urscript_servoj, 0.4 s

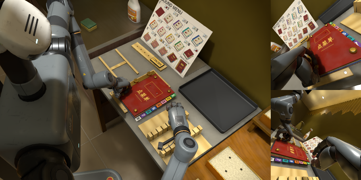R joints 38 31 -67 80 -36 30 77, 482 136 153, 5 64 -77, 5 77 64, 12, tips 17 32 123, 25 61 125, 6 61 124, -14 61 121. L joints -8 91 -66 134 -11 -65 129, 288 355 38, -6 1 -100, -78 -62 4, 5, tips 16 -30 108, 25 -58 110, 6 -45 63, -14 -43 56. Torso joints 800. Base. Camera 261 -395 1042, 8 61 -79, 99 -13 -1
servoj([0.6606, 0.5444, -1.1617, 1.3976, -0.6247, 0.5289, 1.3363]) # right
rq_move(223) # right
set_thumb([0.017, 0.032, 0.123]) # right
set_index([0.025, 0.061, 0.125]) # right
set_middle([0.006, 0.061, 0.124]) # right
set_ring([-0.014, 0.061, 0.121]) # right
servoj([-0.1340, 1.5910, -1.1453, 2.3312, -0.1985, -1.1322, 2.2557]) # left
rq_move(243) # left
set_thumb([0.016, -0.030, 0.108]) # left
set_index([0.025, -0.058, 0.110]) # left
set_middle([0.006, -0.045, 0.063]) # left
set_ring([-0.014, -0.043, 0.056]) # left
set_torso([0.800])
set_base([0.000, 0.000, 0.0000])

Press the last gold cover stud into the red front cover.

servoj([0.6655, 0.5380, -1.1632, 1.3867, -0.6226, 0.5315, 1.3370]) # right
set_index([0.025, 0.062, 0.125]) # right
set_middle([0.006, 0.060, 0.124]) # right
set_ring([-0.013, 0.061, 0.121]) # right
servoj([-0.1274, 1.5551, -1.1493, 2.2920, -0.2003, -1.1240, 2.2445]) # left
rq_move(255) # left
set_thumb([0.022, -0.054, 0.094]) # left
set_index([0.023, -0.036, 0.092]) # left
set_middle([0.006, -0.045, 0.064]) # left
set_ring([-0.014, -0.043, 0.057]) # left
